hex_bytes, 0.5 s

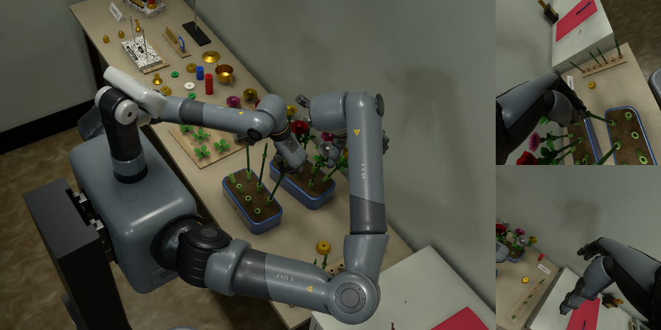R 242 967 877, 0 100 0, 83 0 56, 96, tips 17 -13 122, 29 106 124, 6 107 125, -18 107 121. L 120 1297 1102, -13 97 23, -80 -24 56, 0, tips 16 -36 123, 23 -45 123, 6 -53 125, -14 -43 57. Base. Camera 2333, 1 76 65, 100 -1 0

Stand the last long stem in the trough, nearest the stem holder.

80080080080080080000080080080080080080080080080080080080080980186A800800800FFF800800800800800800800800800800800800800800800
